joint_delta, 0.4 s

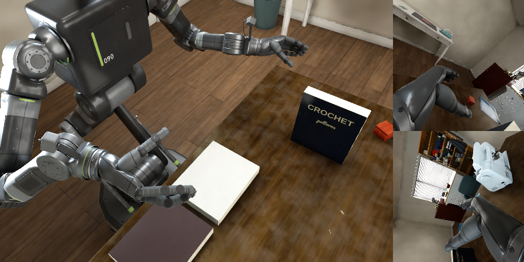R joints 21 46 2 125 -129 44 -62, 513 -239 436, 52 84 16, 84 -46 -30, 96, tips 15 -12 123, 21 106 124, 4 106 125, -13 107 122, -28 104 102. L joints -7 33 4 127 -27 -65 138, 461 431 243, 97 0 -24, 0 -100 0, 91, tips 15 7 125, 21 -100 126, 4 -100 126, -13 -100 121, -28 -100 105. Torso joints 294. Camera 758 -452 887, -43 49 -76, 79 62 -5

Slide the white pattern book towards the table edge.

R502496473487583453559500 Lt500500500m500500500l500500500
